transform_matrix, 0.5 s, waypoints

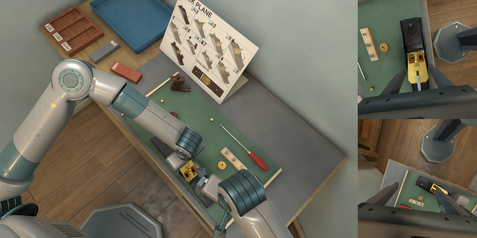R 440 -282 259, 0 0 -100, 0 100 0, 128. L 519 -112 73, 0 0 -100, -96 27 0, 80. Base. Camera 324 -221 1012, 32 23 -92, 57 -82 0
right matrix: -1.000 0.000 -0.002 0.440 0.000 1.000 0.002 -0.282 0.002 0.002 -1.000 0.259; gripper: 0.128
left matrix: -0.270 -0.963 -0.003 0.519 -0.963 0.270 0.000 -0.112 0.000 0.003 -1.000 0.073; gripper: 0.080
base: 0.000 0.000 0.000

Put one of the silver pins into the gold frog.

left matrix: -0.270 -0.963 -0.003 0.519 -0.963 0.270 0.001 -0.101 0.000 0.003 -1.000 0.147
